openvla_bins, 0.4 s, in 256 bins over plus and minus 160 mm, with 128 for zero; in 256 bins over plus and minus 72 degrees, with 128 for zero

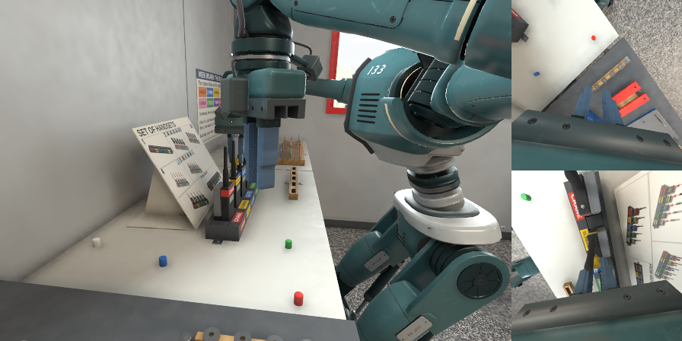R -56 -35 802, -1 97 26, -99 -5 15, 15. L 5 6 347, -2 97 26, 44 24 -86, 22. Base. Camera 346, 2 -97 -26

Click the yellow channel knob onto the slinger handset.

128 129 128 128 128 128 1 128 128 128 128 128 128 50 128 128 128
